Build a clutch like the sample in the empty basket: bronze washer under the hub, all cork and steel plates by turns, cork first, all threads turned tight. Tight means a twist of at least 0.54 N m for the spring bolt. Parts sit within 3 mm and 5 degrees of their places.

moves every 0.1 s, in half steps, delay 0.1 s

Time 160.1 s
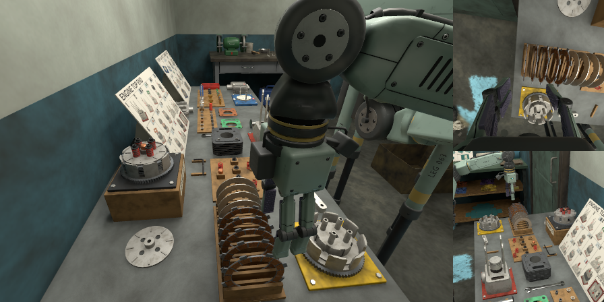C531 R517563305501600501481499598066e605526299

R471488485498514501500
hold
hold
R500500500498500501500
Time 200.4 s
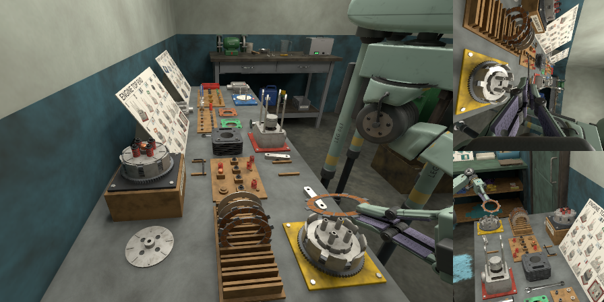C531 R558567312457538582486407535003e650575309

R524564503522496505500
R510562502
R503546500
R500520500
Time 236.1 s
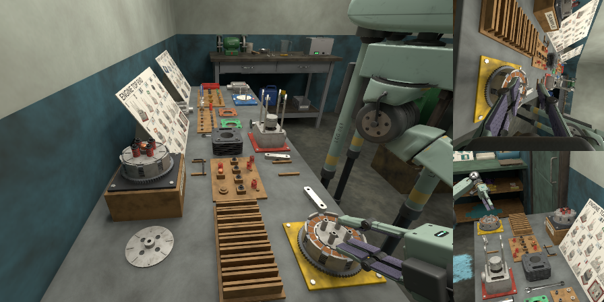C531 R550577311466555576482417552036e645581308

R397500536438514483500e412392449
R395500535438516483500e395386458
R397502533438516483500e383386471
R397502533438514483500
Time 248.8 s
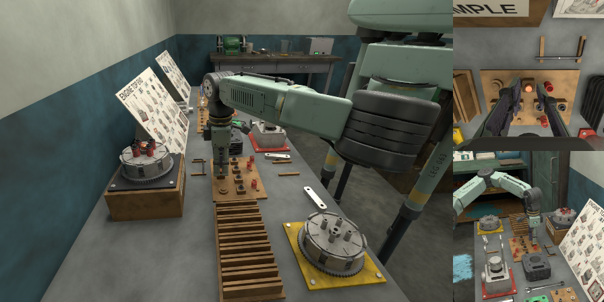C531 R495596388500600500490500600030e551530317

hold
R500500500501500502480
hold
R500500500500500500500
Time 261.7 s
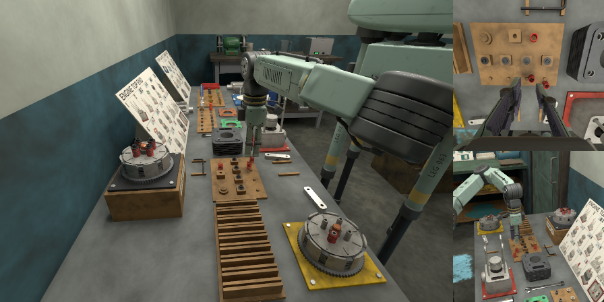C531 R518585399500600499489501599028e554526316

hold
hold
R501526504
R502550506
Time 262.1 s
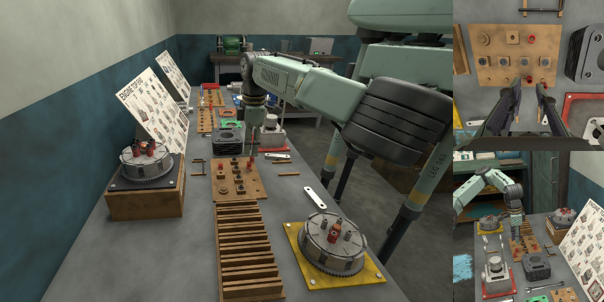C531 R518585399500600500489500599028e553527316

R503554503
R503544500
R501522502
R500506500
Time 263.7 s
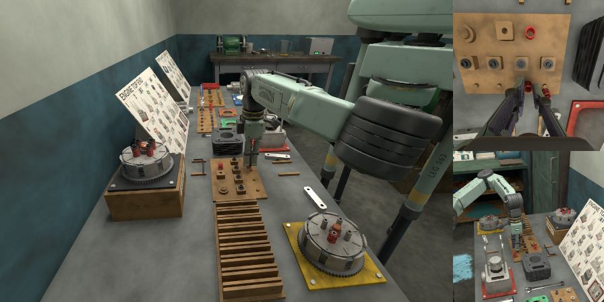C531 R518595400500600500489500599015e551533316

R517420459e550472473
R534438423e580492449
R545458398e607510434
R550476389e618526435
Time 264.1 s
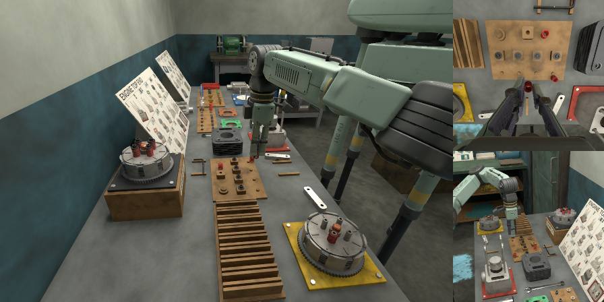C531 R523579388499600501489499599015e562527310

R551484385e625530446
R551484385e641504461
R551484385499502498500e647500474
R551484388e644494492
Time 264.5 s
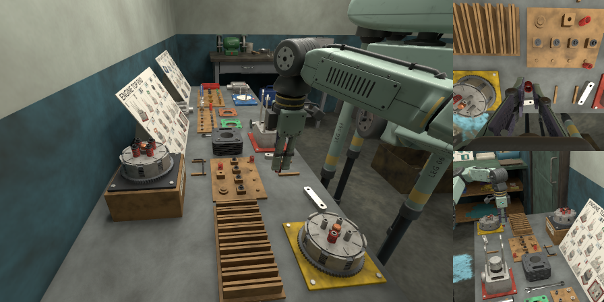C531 R535575363500600501489499599015e591531298

R550484389e640488506
R548484393e628486517
R541496409e603492519
R533508424e585488522
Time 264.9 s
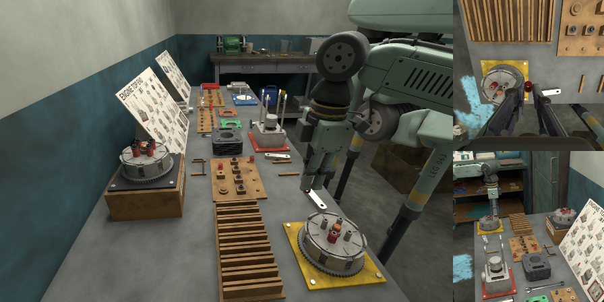C531 R545572340500600501490499600015e621530299

R524520442e557498517
R519526455e539514509
R512520474
hold
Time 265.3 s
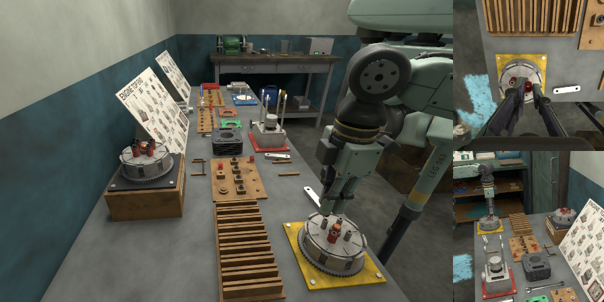C531 R551576329500600501490499600015e635531302

hold
hold
R498510501
R498522501498500501500
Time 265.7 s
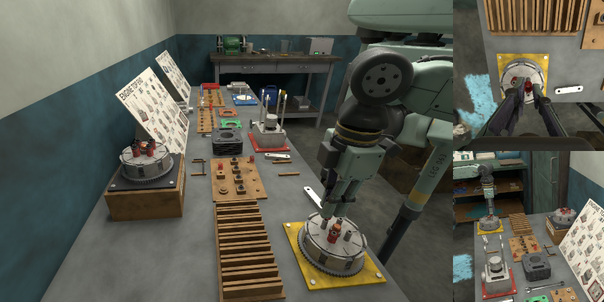C531 R551577329500600500490500600015e636532303

R498526501
R501524502
R500514500
hold
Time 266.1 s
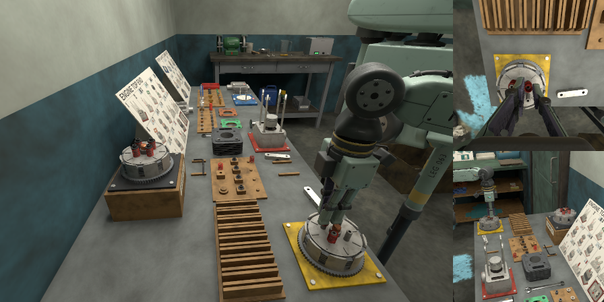C531 R551582329500600500490500600015e636534302

hold
R500500500500500500513
hold
hold
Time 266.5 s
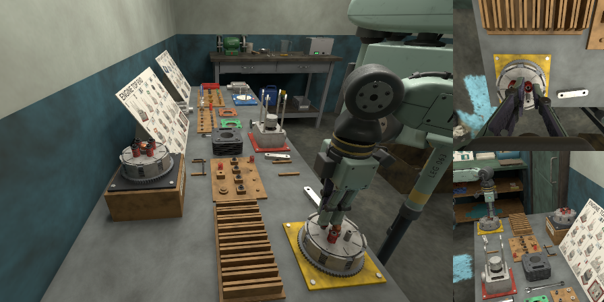C531 R551582329500600500490500600016e636534302

hold
hold
hold
R498498504
R495484522
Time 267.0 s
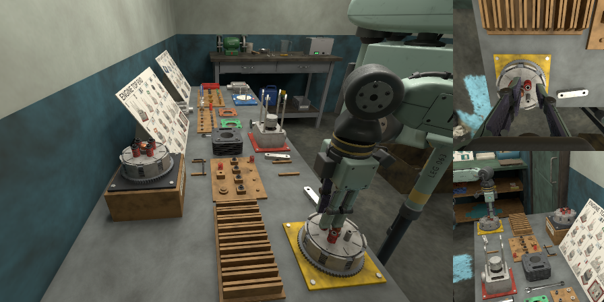C531 R551582329500600500490500600028e636534302

R488472544
R477480575e444458496
R471496599e422452496
R469504608502500499500e408454497
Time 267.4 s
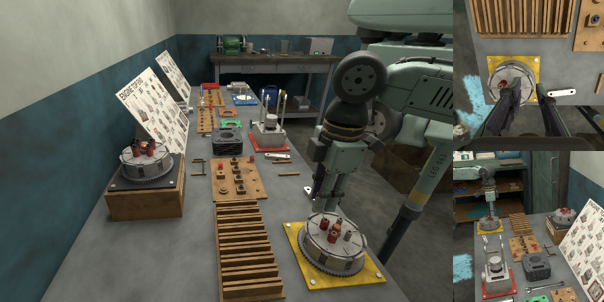C531 R548578338500600499490501600028e629529301

R468506610e395462501
R465506607e378490496
R463508608e368498503
R461512605e360508512
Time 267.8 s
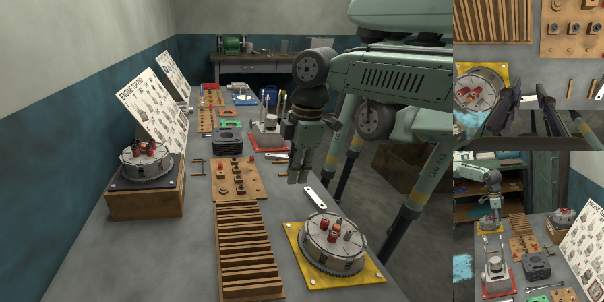C531 R540579362500600499490501599028e606521300

R461514608e356506526
R461514605e358516537
R460514603e370508551
R460514598e379514559
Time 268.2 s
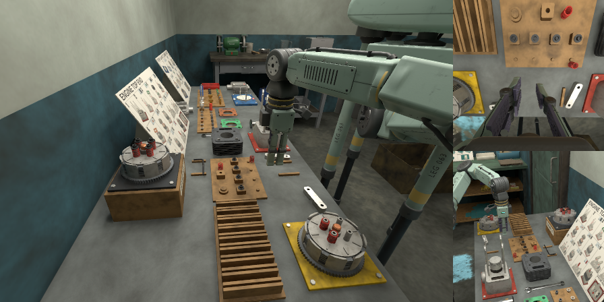C531 R532582385501600499490501600028e575522306

R465512594e389524561
R468510580
R474508565
R486504536
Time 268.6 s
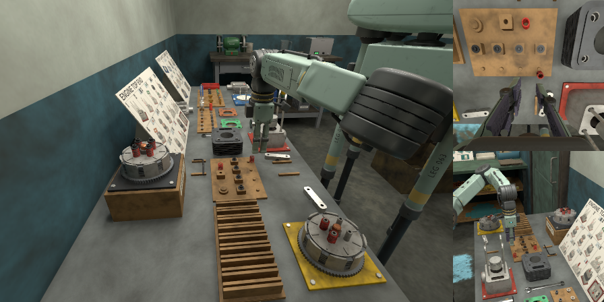C531 R524585405501600499490501600028e551525319

R495502512
hold
hold
R498526501
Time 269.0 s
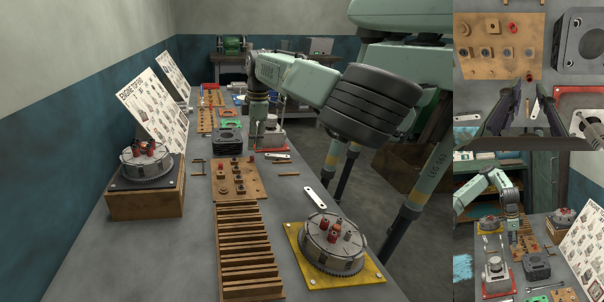C531 R522585409500600500490500599028e547524323

R498552504
R498554504
R498542501
R500522500
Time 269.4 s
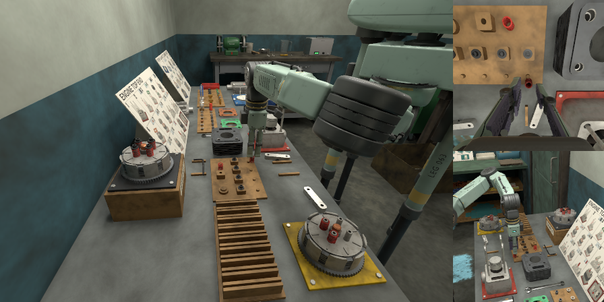C531 R522594410500600500490500600028e545528323

hold
R500500500
hold
R500500500501500502482
hold
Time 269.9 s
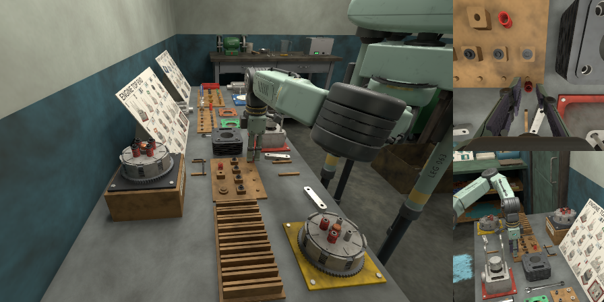C531 R522596410500600500490500600028e544530323

hold
hold
hold
hold
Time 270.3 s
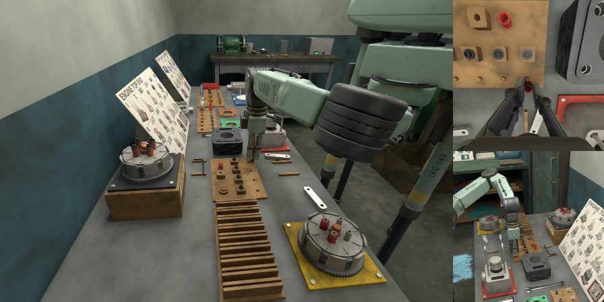C531 R522596410499600500490500600015e545530322

R500494500500500500494
R500460497e510478499
R503428492e520464496
R519424460
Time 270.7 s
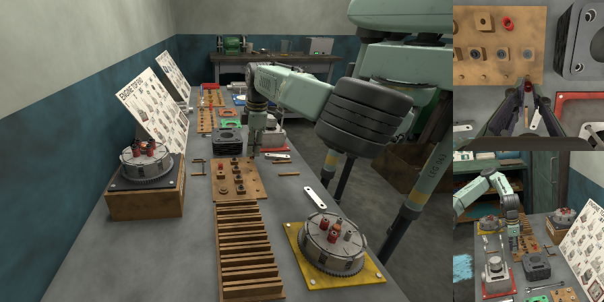C531 R522590410499600501490499600015e546528322

R534440426
R544460401
R548478390
R550486386e622534430
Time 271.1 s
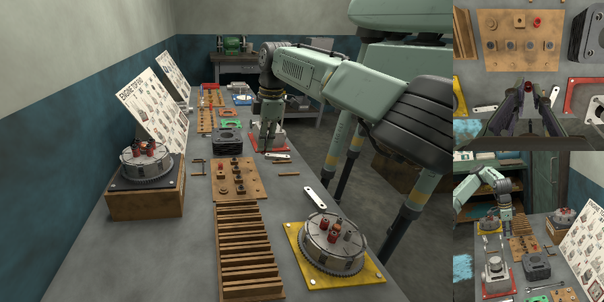C531 R529579393499600501490499599015e561526311

R553486383e632532442
R554486385e648514457
R553486386e665492474
R553486386e665492493
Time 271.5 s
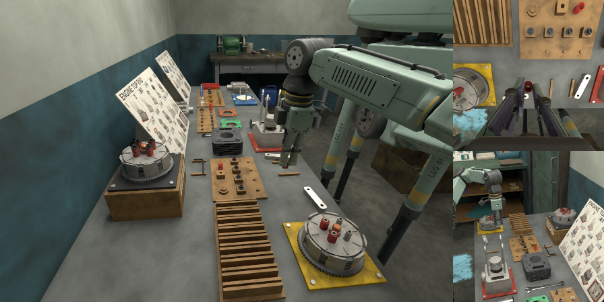C531 R541576369499600501490499599015e590533298

R551486388e660494508
R549486392e650486524
R546488400e622488532
R539500416e599484536
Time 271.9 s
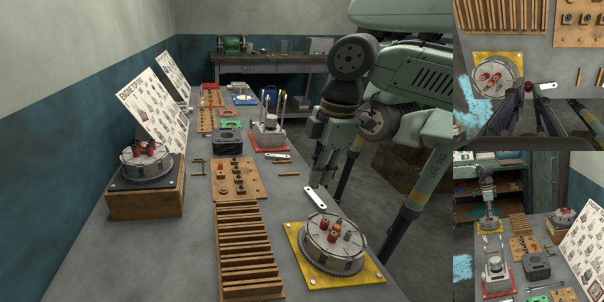C531 R552572346499600501490498599015e625531300

R531514431e576494530
R526522444e553514518
R520524456
R512516474
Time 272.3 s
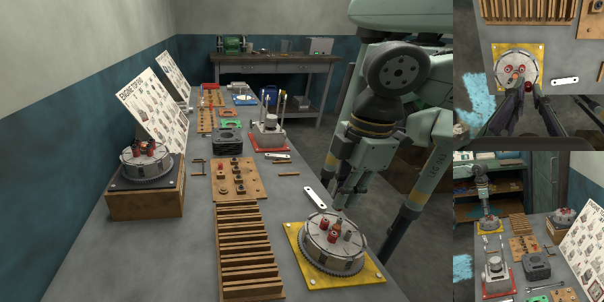C531 R558575332499600501490499600015e643531305

R503506492
hold
hold
R500512500499500498500
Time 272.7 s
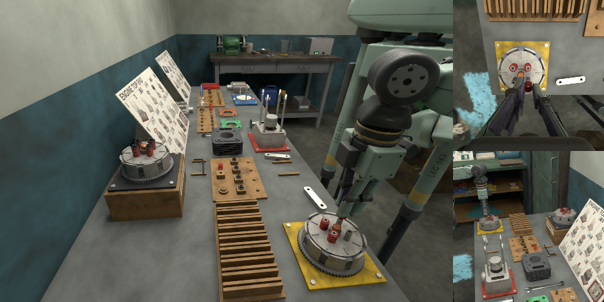C531 R559577329500600501490499600015e645534306

R497522500
R497524500
R498520501
R500512500498498501500
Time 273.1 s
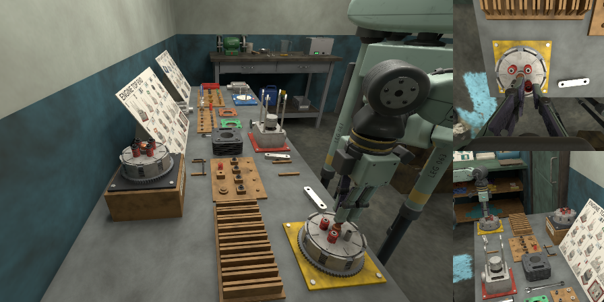C531 R559581329500600500490500600015e644535305

hold
R500500500500500500500
hold
R500500500500500500513
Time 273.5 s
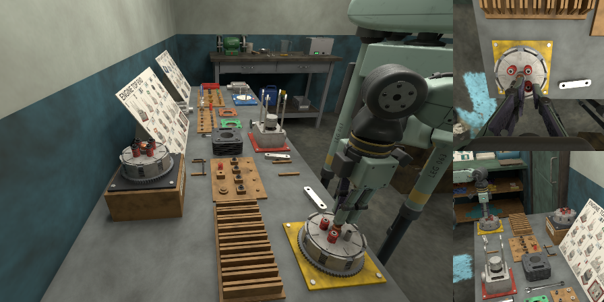C531 R559582329500600500490500599015e645536305

hold
hold
hold
R497498503
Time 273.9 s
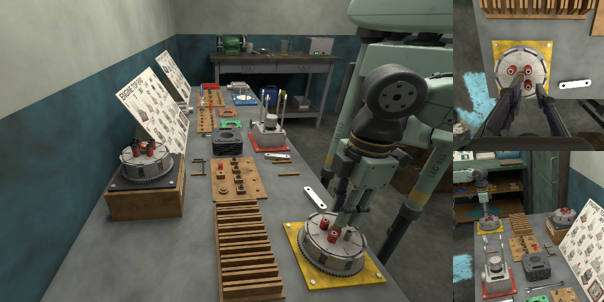C531 R559582329500600500489500599028e645536305

R480484520
R460472540502502499500
R436480560e409450480
R418496576e384446481
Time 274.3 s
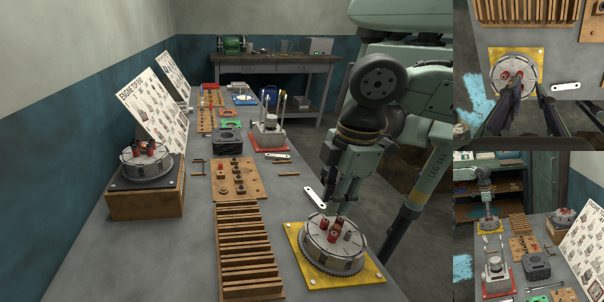C531 R553578335500600500490500600028e638532303

R413504583e370454487
R411504587e360468494
R412506588e351498496
R417508587e359504508
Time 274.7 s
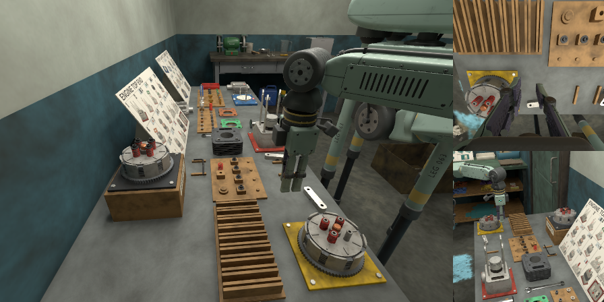C531 R533579353501600500490501600028e610522300

R419510590e362504521
R420512595e360522528
R422514596e366518541
R425516594e382502554
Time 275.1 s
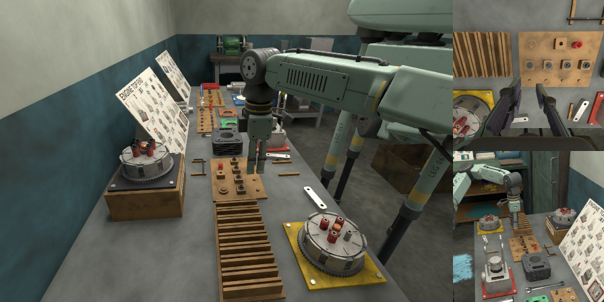C531 R516581373501600500490500600028e578524304

R425514591e395496562
R430514587e407498564
R439514573e425502557
R452510557e444506545
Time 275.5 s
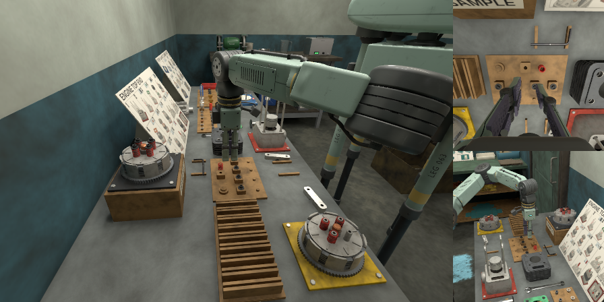C531 R500584393501600500490500600028e554524317

R472506532e471504525
hold
hold
R500500500
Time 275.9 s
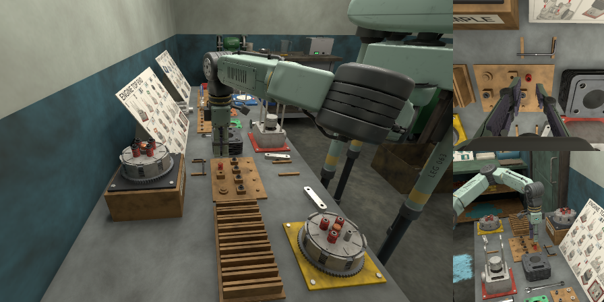C531 R495585398501600500490500600028e546524324

R498504501
R498526501501500502500
R499548498
R499552498
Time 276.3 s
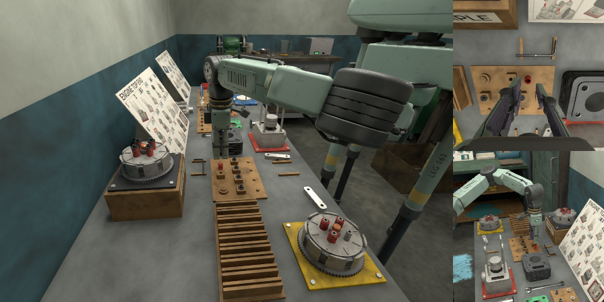C531 R495589399500600500490500600028e546525323

R499544498
R500524500
hold
hold
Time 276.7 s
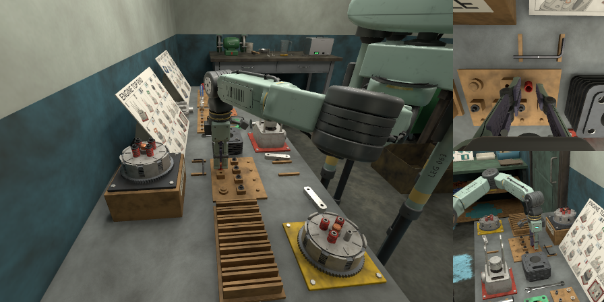C531 R495597398500600500490500600028e544530323

hold
R500500500498500501482
hold
hold
hold
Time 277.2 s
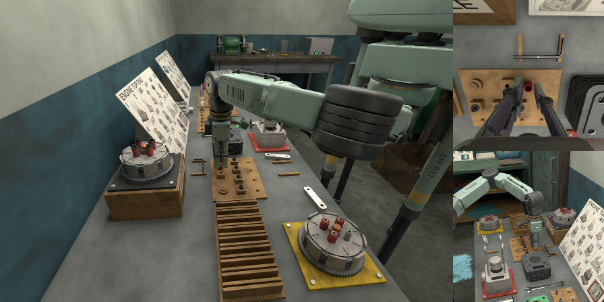C531 R495596398499600500490500600017e544530323

hold
hold
R500478500500500500494e507484499
R502440499e511466504
R517420483e529464488
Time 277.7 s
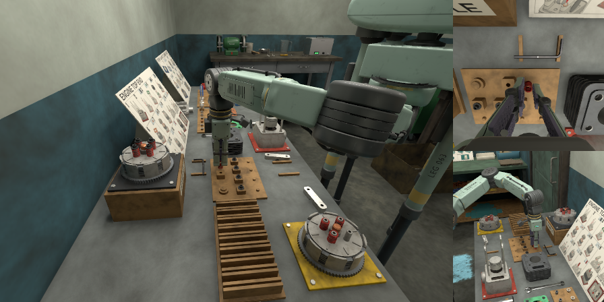C531 R495593398499600500490500600015e545529323

R541430452e557472462
R560452425e581482441
R572472412e597496432
R578486407e607504434
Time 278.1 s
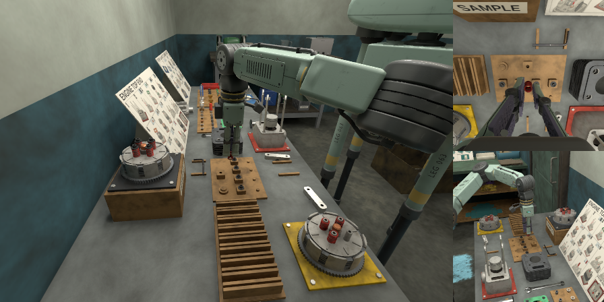C531 R504579387498600500490500600015e556522316

R581488404
R580488405
R581488404e624524454
R578488404e629522466
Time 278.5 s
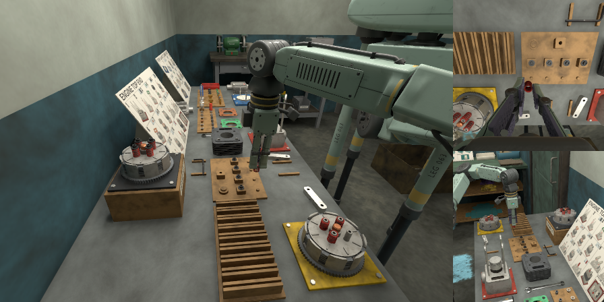C531 R522576367498600500490499600015e581525303

R578488404
R581488404e633526489
R580488405e640504506
R575488409e637484525
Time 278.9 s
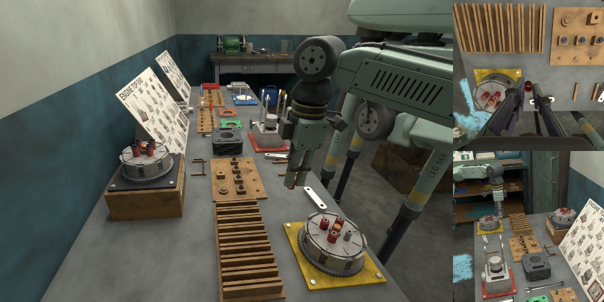C531 R539573346499600501490499600015e610531297

R570490416e627488531
R561498427e597508527
R550510439e580502529
R541520449e564496529
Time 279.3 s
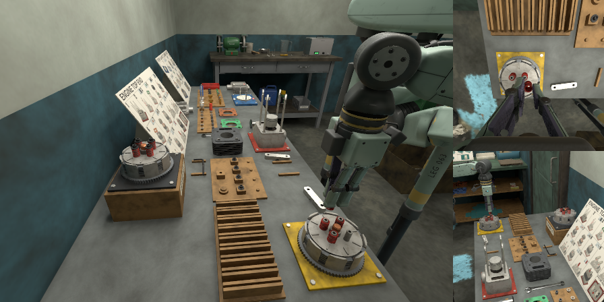C531 R553572329499600501490499600015e637530303

R534524457e549508521
R523520472
R511510488
R503502497
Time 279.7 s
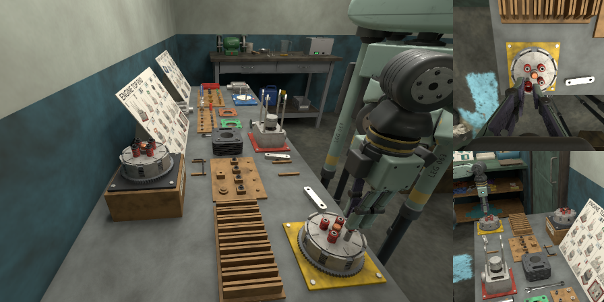C531 R560577321499600501490499600015e648532308

hold
hold
R499512498
R499522498
R500526500
